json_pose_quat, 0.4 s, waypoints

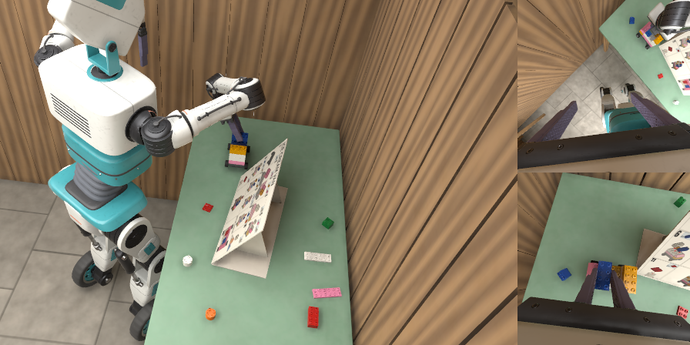R 521 -181 860, 23 -33 -92, -82 -57 0, 31. L 272 137 1195, 0 0 -100, 0 -100 0, 128. Base. Camera -621 -1004 2182, 58 36 -74, 62 -78 11
{"right": {"position": [0.521, -0.181, 0.860], "rotation": [0.096, 0.867, -0.455, 0.182], "gripper": 0.031}, "left": {"position": [0.272, 0.137, 1.195], "rotation": [0.001, 1.000, 0.001, 0.000], "gripper": 0.128}, "base": [0.000, 0.000, 0.000]}

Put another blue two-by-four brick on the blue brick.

{"right": {"position": [0.521, -0.180, 0.851], "gripper": 0.000}}
